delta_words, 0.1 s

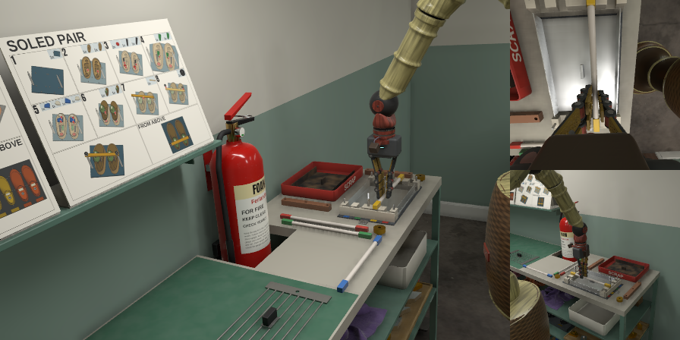R 348 588 1425, 0 100 1, 85 0 -53, 11. Base. Camera 645, -3 32 95, 100 9 0

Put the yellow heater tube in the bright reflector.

R down 2 tipaway 0 close 4 B500500500
